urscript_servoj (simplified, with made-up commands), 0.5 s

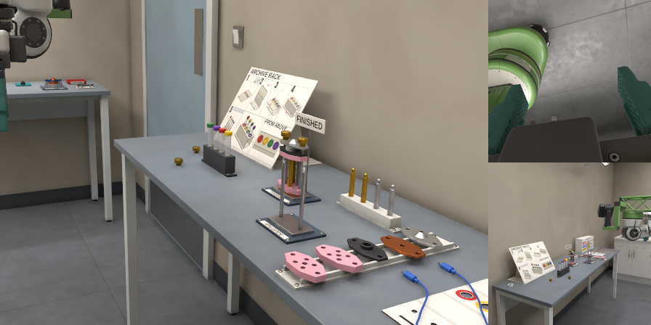R joints 147 100 -77 119 105 -96 -27, 288 -464 1124, 0 0 -100, 0 -100 0, 94. Torso joints 426. Base. Camera 317 -1282 1277, 39 88 -27, 92 -40 3
servoj([2.5738, 1.7482, -1.3400, 2.0689, 1.8379, -1.6842, -0.4680])
rq_move(0)
set_torso([0.426])
set_base([0.000, 0.000, 0.0000])

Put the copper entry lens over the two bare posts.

servoj([2.5719, 1.7475, -1.3419, 2.0662, 1.8366, -1.6842, -0.4692])
set_base([0.009, -0.017, 0.0000])
